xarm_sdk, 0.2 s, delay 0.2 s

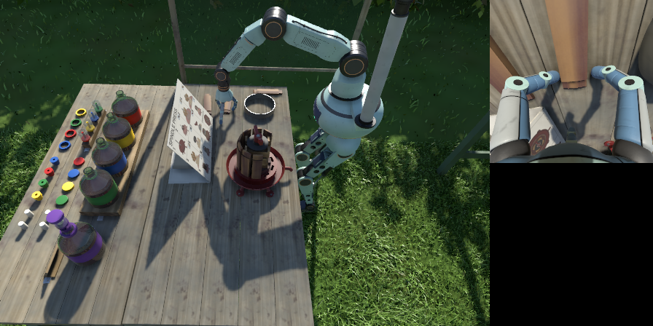R 555 -59 15, -3 1 -100, -80 60 3, 107, tips 0 -29 145, 37 22 147, -98 57 127. Base. Camera 421 1186 1165, 1 -61 -79, -100 -5 3
arm.set_servo_cartesian([554.5, -58.9, 15.0, 178.4, -0.9, -127.0])
arm.set_gripper_position(641)
arm.move_thumb(0.0, -29.0, 144.6)
arm.move_index(36.9, 21.8, 146.6)
arm.move_middle(-97.7, 56.6, 126.8)
base.move(0.0, 0.0, 0.0)

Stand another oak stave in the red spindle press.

arm.set_servo_cartesian([554.7, -58.8, 15.2, 178.4, -0.8, -127.0])
arm.set_gripper_position(621)
arm.move_thumb(0.0, -31.3, 145.8)
arm.move_index(29.7, 17.1, 147.7)
arm.move_middle(-97.5, 56.5, 127.1)
base.move(0.0, -0.1, 0.0)
